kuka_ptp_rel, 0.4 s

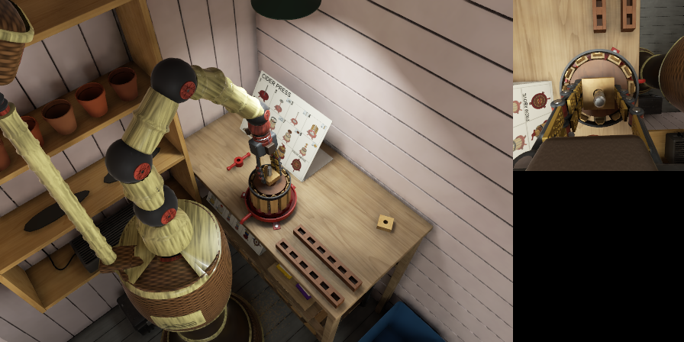R joints 49 -4 47 102 -19 39 112, 272 -361 195, -18 -11 -98, -58 82 1, 53. Torso joints 435. Base. Camera -670 -285 1442, 61 -2 -79, -9 -99 -5

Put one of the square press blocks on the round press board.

PTP_REL {A1 0.06, A2 0.33, A3 0.26, A4 -0.11, A5 -0.19, A6 -0.33, A7 0.19}
GRIP(66.8)
